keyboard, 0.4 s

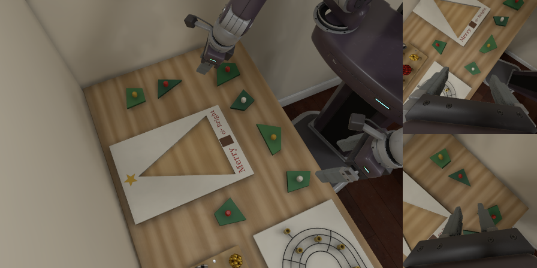R 5 742 571, -32 93 17, 24 -9 97, 37. L 296 672 247, -39 90 18, 64 13 76, 94. Camera 892, 0 91 42, 100 0 0

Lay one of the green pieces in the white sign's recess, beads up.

R> a40 f7 s10 i7 e27 j3
